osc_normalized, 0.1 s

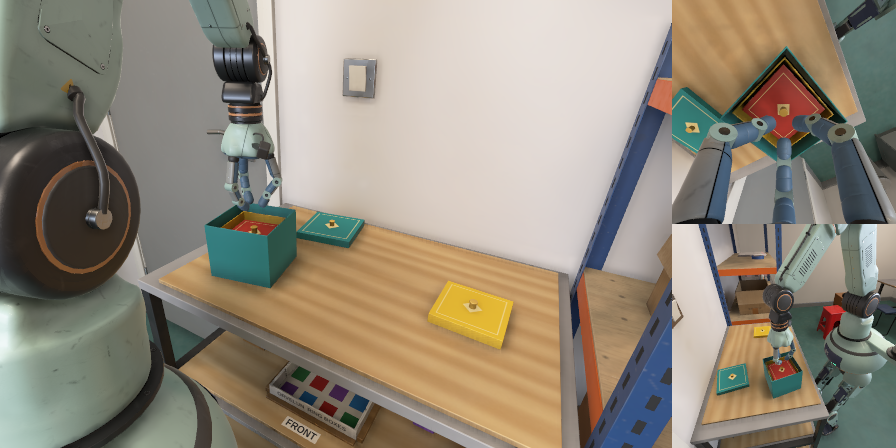R 388 65 160, -3 -2 -100, -31 95 -1, 23, tips 0 -19 146, 17 10 147, -16 10 146. Base. Camera -174 -293 417, 86 28 -43, 32 -95 3

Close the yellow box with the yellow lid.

[0.002, -0.035, 0.001, 0.000, -0.001, -0.007, 0.68, 0.000, 0.000, 0.000, 0.000, 0.000, 0.000, 0.000, 0.000, 0.000, 0.000, 0.000, 0.000]
